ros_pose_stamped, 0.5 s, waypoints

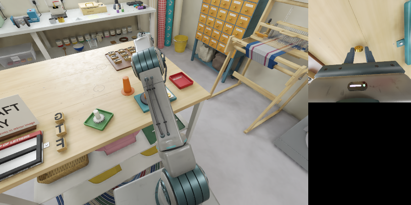R 705 -119 27, 0 2 -100, -97 24 0, 32. Base. Head -23 47. Camera -18 119 568, 63 -26 -73, -38 -92 0
pose: {position: {x: 0.7046, y: -0.1189, z: 0.0268}, orientation: {x: -0.616, y: 0.788, z: 0.009, w: 0.008}}
gripper: {position: 0.0316}
base: {forward: 0.0000, left: 0.0000, turn_left: 0.000}
head: {pan: -0.394, tilt: 0.826}

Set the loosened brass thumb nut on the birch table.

pose: {position: {x: 0.7023, y: -0.1244, z: 0.0228}, orientation: {x: -0.582, y: 0.745, z: 0.204, w: 0.256}}
base: {forward: 0.0002, left: 0.0000, turn_left: 0.000}
head: {pan: -0.393, tilt: 0.824}
